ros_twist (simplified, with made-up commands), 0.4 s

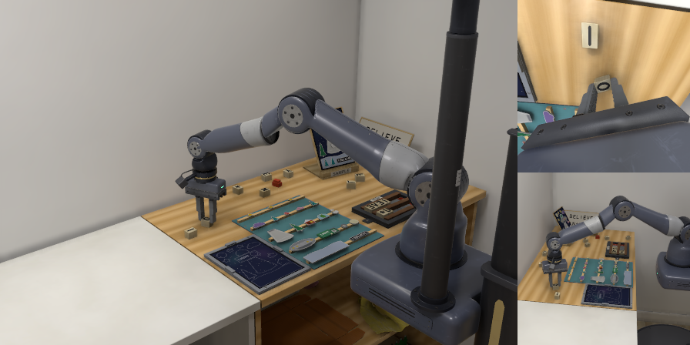R 671 221 27, -1 0 -100, 92 40 0, 28. Base. Camera -676 1090 844, 72 -57 -39, -62 -78 -1

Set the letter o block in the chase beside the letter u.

twist: {linear: {x: -0.037, y: -0.058, z: 0.133}, angular: {x: -0.01, y: 0.03, z: -0.04}}
gripper: {position: 0.020}
cmd_vel: {linear: {x: 0.000, y: 0.000}, angular: {z: 0.000}}
